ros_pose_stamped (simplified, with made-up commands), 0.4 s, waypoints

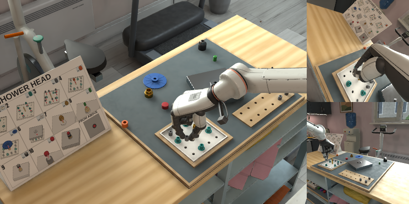R 516 221 942, 0 -2 -100, 86 50 -1, 1, tips 22 50 176, 23 81 178, 9 64 89, -15 60 80, -31 59 72. Base. Camera -119 938 2008, 54 -48 -69, -67 -75 0
pose: {position: {x: 0.5163, y: 0.2208, z: 0.9418}, orientation: {x: 0.498, y: 0.867, z: -0.010, w: 0.005}}
gripper: {position: 0.0009}
thumb: {thumb_x: 0.0217, thumb_y: 0.0503, thumb_z: 0.1763}
index: {index_x: 0.0226, index_y: 0.0809, index_z: 0.1784}
middle: {middle_x: 0.0092, middle_y: 0.0640, middle_z: 0.0887}
ring: {ring_x: -0.0145, ring_y: 0.0604, ring_z: 0.0799}
little: {little_x: -0.0312, little_y: 0.0593, little_z: 0.0724}
base: {forward: 0.0000, left: 0.0000, turn_left: 0.000}

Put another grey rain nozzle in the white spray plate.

pose: {position: {x: 0.5169, y: 0.2237, z: 0.9257}, orientation: {x: 0.498, y: 0.867, z: -0.005, w: 0.005}}
gripper: {position: 0.0000}
thumb: {thumb_x: 0.0223, thumb_y: 0.0598, thumb_z: 0.1728}
index: {index_x: 0.0240, index_y: 0.0704, index_z: 0.1748}
middle: {middle_x: 0.0091, middle_y: 0.0640, middle_z: 0.0884}
ring: {ring_x: -0.0148, ring_y: 0.0601, ring_z: 0.0804}
little: {little_x: -0.0306, little_y: 0.0593, little_z: 0.0723}
